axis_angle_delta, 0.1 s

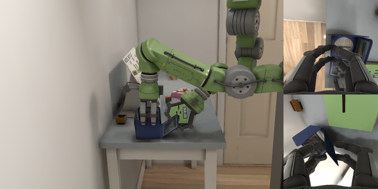R 468 -86 45, 73 -12 -67, -57 43 -70, 20, tips 19 -18 131, 18 18 131, -18 18 130, -18 -18 131. L 559 -77 74, 5 -5 -100, -40 -92 3, 0, tips 18 7 146, 18 -6 146, -18 -6 146, -18 7 146. Base. Camera 880 860 457, -29 -92 -27, -95 32 -5

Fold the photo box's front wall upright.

right position: 0.2 -0.7 0.5; rotation: -0.38 -0.80 -0.47 4.4; gripper: 2.0; thumb: 0.1 0.0 0.0; index: 0.0 0.0 -0.1; middle: 0.0 0.0 -0.1; ring: 0.0 0.0 0.0
left position: 0.0 0.0 0.0; rotation: -0.14 -0.95 -0.27 0.1; thumb: 0.0 -0.8 -0.4; index: 0.0 1.2 -0.6; middle: 0.0 1.2 -0.6; ring: 0.0 -1.2 -0.5
base: 0.0 0.0 0.0
